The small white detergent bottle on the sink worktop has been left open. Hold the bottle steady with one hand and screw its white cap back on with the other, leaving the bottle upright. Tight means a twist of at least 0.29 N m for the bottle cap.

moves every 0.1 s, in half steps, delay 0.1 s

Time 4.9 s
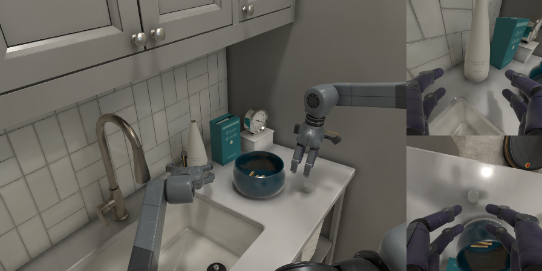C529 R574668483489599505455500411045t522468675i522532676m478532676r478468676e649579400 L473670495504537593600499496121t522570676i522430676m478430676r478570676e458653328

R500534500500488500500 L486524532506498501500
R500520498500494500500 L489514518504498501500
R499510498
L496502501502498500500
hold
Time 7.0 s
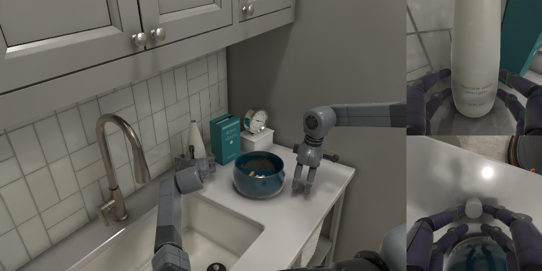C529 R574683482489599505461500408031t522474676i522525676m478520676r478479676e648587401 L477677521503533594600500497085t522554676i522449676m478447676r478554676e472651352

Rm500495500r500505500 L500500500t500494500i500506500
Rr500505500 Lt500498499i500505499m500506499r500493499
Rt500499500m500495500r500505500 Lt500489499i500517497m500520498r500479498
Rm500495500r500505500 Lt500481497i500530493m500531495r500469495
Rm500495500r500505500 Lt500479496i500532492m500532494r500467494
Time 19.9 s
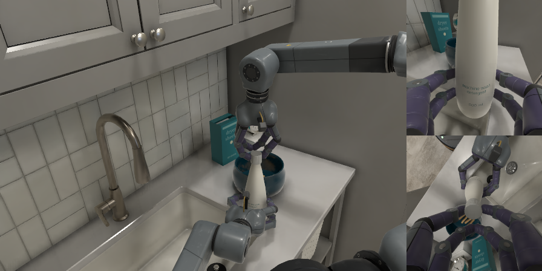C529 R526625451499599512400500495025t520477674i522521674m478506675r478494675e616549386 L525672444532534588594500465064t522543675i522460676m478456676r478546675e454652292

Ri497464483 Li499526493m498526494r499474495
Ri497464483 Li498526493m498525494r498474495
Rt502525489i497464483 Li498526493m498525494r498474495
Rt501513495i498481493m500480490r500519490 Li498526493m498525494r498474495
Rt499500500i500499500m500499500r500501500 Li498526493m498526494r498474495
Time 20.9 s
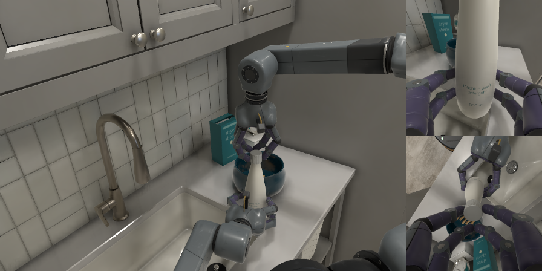C529 R526626451500599512400500496033t521472675i522525675m478510675r478490675e615550386 L525672444531534589594500467064t522543675i522460676m478456676r478546675e455653291

Rt501491501i500510501 Li498525494m498525495r498473495
Rt501498501i500503501 Li498525494m498525495r498473495
Rt501504501 Li498525494m498525495r498473495
R502492499t500503500i500499500m500503500r500497500 Li498525494m498525495r498473495
R502484499t500501500r500498500 Li498525494m498525495r498473495
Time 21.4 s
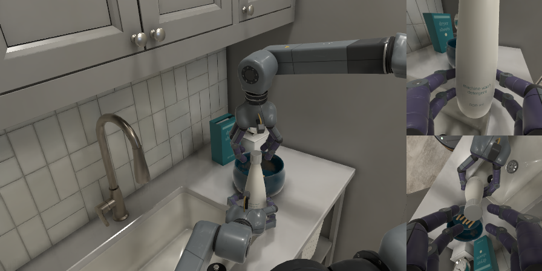C529 R526626451500599512400500496050t522465676i522534676m478533676r478467676e616549386 L525672444531534589594500467064t522543675i522460676m478456676r478546675e455653291

R503472497t500499500i500501500m500502500r500498500 Li498525494m498525495r498473495
R506458491 Li498525494m498525495r498473495
R512452486t500498500i500502500m500502500r500498500 L493498504i498525494m498525495r498473495
R518454478 L482496514500498500500i498525494m498525495r498473495
R521462474t500498500i500502500m500502500r500498500 L464496530500494500500i498525494m498525495r498473495
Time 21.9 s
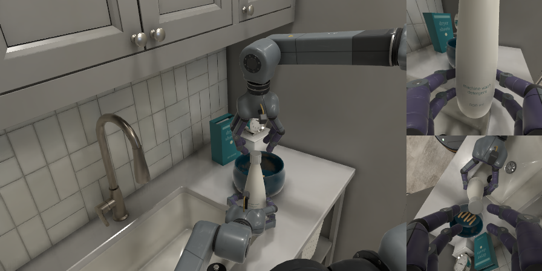C529 R528617449500599513400500496052t522464676i522535676m478536676r478465676e619544383 L524672445531534589594500467064t522543675i522460676m478456676r478546675e454652292

R523472475 L445496549500492500500i498525494m498525495r498473495
R520482476i500501500 L429494565502492500500i498525494m498525495r498473495
R512490482 L418494575502490500500i498525494m498525495r498473495
R506496491 L414492582502488500500i498525494m498525495r498473495e498500551
R503498497 L417494587500486500500i498525494m498525495r498473495e505506557
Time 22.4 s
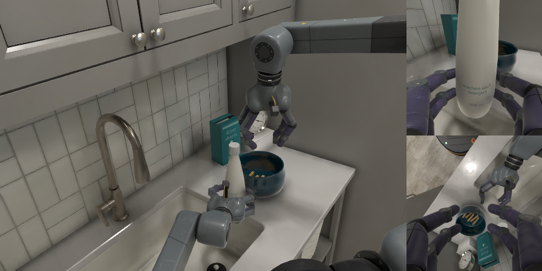C529 R533611443500599513400500496055t522463676i522537676m478537676r478463676e625539381 L505671462524534591597501475064t522543675i522460676m478456676r478547675e451650304

L423494589500486500500i498525494m498525495r498473495e509506564
L428492594502488500500i498525494m498525495r498473495e516510570
L437494598502488500500i498525494m498525495r498473495e524514578
L448494605500486500500i498525494m498525495r498473495
L462496608500486500500i498525494m498525495r498473495
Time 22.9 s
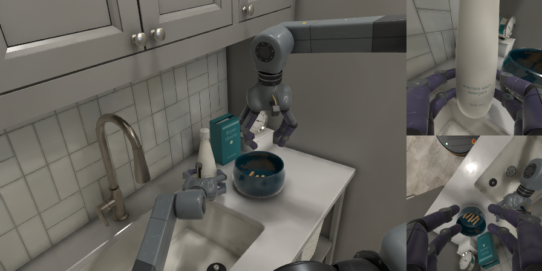C529 R533611443500599513400500496055t522463676i522537676m478537676r478463676e625539381 L484670488513533593599500486064t522543675i522460676m478456676r478547675e456652325

L477498605500486500500i498525494m498525495r498473495
L487502596502486500500i498525494m498525494r498473495
L492506583502488500500i498525494m498525494r498473495
L495514565500492500500i498525494m498525495r498473495
L497518547i498525494m498525495r498473495
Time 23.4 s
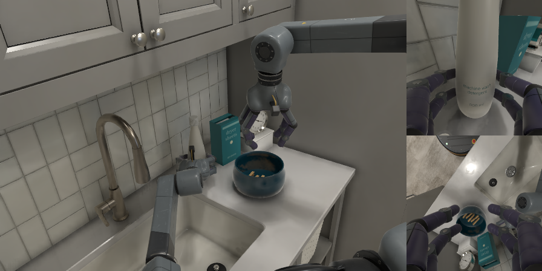C529 R533611443500599513400500496055t522463676i522537676m478537676r478463676e625539381 L478672515502533594600500498064t522543675i522460676m478456675r478547675e469652348

L497522528i498525494m498525495r498473495
L501518513i498525494m498525495r498473495
L503512503i498525494m498525495r498473495
Li498525494m498525495r498473495
Li498525494m498525495r498473495
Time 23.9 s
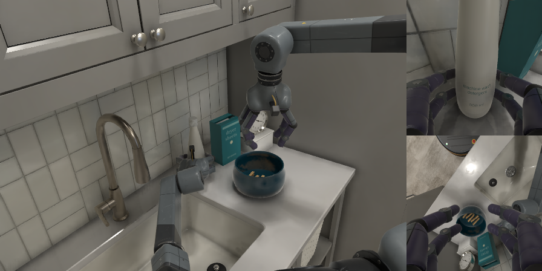C529 R533611443500599512400500496055t522463676i522537676m478537676r478463676e625539381 L477677521501533594600500498064t522543675i522460676m478456676r478547675e471651352

Li498525494m498525495r498473495
Li498525494m498525495r498473495
Lt500493499i499513498m499513498r499486498
L500500500t499500500i500501500m500501500r500499500
Lt500501500i500499500m500499500r500501500
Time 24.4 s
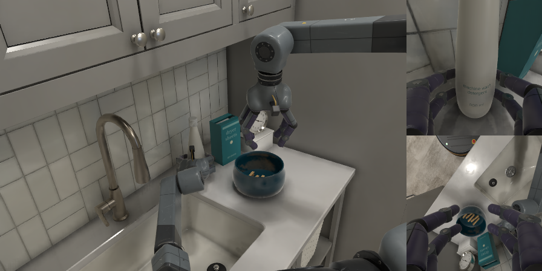C529 R533611443500599512400500496055t522463676i522537676m478537676r478463676e625539381 L477677521501533594600500499065t522544675i522460676m478456676r478547675e471651352

Lt500502500i500498500m500498500r500502500
Lt500503500i500497500m500497500r500503500
Lt500507500i500489500m500493500r500507500
Lt500517500i500479499m500483500r500516500
Lt500514500i500483500m500486500
